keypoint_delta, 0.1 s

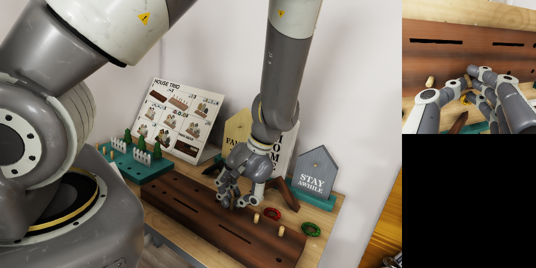R 124 414 574, -18 97 18, -76 -25 59, 7, tips 0 -16 176, 30 5 176, 0 14 179, -30 5 176. Base. Camera 492, 3 38 93, 100 -8 0

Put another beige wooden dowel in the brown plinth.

R500503500495498504505502496t500508497i500500500m500488495r500500500 B500500500
